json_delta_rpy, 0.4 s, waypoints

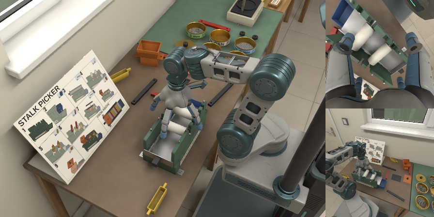R 376 130 166, 0 0 -100, 0 100 0, 160, tips 0 -93 157, 95 0 157, 0 92 158, -93 0 157. Camera 43 846 1115, 31 -58 -75, -88 -47 0

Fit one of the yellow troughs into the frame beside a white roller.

{"arm": {"position": {"x": -4.8, "y": 25.1, "z": 23.7}, "rotation": {"roll": 0.1, "pitch": -0.2, "yaw": -0.5}, "grip": 0.89, "thumb": {"thumb_x": 0.0, "thumb_y": 13.1, "thumb_z": 0.1}, "index": {"index_x": -13.3, "index_y": 0.0, "index_z": 0.1}, "middle": {"middle_x": 0.0, "middle_y": -11.5, "middle_z": -0.2}, "ring": {"ring_x": 13.6, "ring_y": 0.0, "ring_z": 0.3}}}
